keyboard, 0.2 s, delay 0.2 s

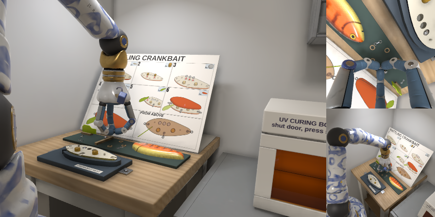R -132 195 651, 0 100 0, -99 0 10, 6, tips 0 -11 132, 9 5 132, -10 5 132. Camera 229, 1 18 98, 100 -4 0

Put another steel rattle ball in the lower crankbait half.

> a14 s42 q5 x6
